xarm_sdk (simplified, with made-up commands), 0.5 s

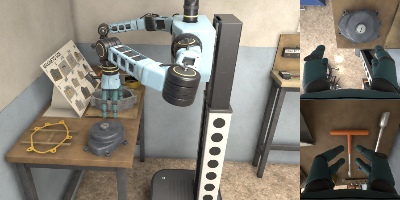R 537 -439 915, 0 1 -100, -9 -100 -1, 25, tips 18 -21 131, 19 21 131, -19 21 131, -19 -21 131. L 344 318 1036, 0 0 -100, 0 -100 0, 112, tips 19 66 131, 19 -66 131, -19 -66 131, -19 66 131. Base. Camera 157 1164 1520, 5 -88 -47, -100 -6 0
right.set_servo_cartesian([536.5, -438.7, 915.0, -179.5, 0.3, -5.1])
right.set_gripper_position(192)
right.move_thumb(18.4, -20.5, 130.9)
right.move_index(18.6, 20.9, 130.9)
right.move_middle(-18.6, 21.0, 131.2)
right.move_ring(-18.6, -21.1, 130.7)
left.set_servo_cartesian([344.1, 318.0, 1035.7, 180.0, 0.1, 0.0])
left.set_gripper_position(850)
left.move_thumb(18.5, 66.1, 131.0)
left.move_index(18.6, -66.1, 131.0)
left.move_middle(-18.6, -66.1, 131.0)
left.move_ring(-18.6, 66.1, 131.0)
base.move(0.0, 0.0, 0.0)

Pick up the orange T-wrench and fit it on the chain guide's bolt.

right.set_servo_cartesian([537.1, -436.8, 881.3, -179.5, 0.4, -4.6])
right.set_gripper_position(196)
right.move_thumb(18.1, -20.7, 130.8)
right.move_index(18.6, 21.3, 130.8)
right.move_middle(-18.6, 21.1, 131.1)
left.set_servo_cartesian([344.3, 318.0, 1035.1, 180.0, 0.2, 0.0])
